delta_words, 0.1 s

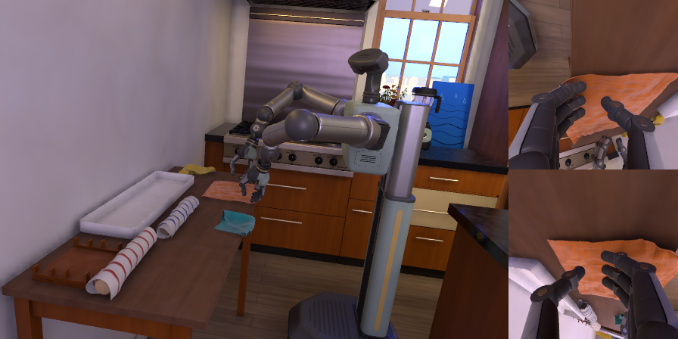R -38 488 1663, -35 90 -28, 93 29 -24, 24, tips 0 -22 145, 23 20 147, 0 20 147, -23 20 147. L 23 515 1467, -27 89 37, -95 -30 3, 23, tips 0 21 145, 23 -19 147, 0 -19 146, -23 -19 146. Base. Camera 545, 2 27 96, 100 -8 0

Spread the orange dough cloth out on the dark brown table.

R right 28 down 4 near 3 tipaway 0 open 1t500499500i500501500m500501500r500500500 L right 1 down 2 tipaway 0 open 1t500501499i500492503m500499500r500500500 B500500500
